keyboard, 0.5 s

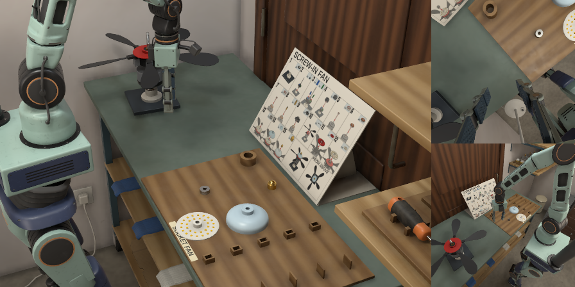R -136 913 1636, 0 100 1, -5 1 -100, 60. Base. Camera 1122, 0 54 84, 100 1 0

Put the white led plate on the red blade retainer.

> d33 f46 s129 e13
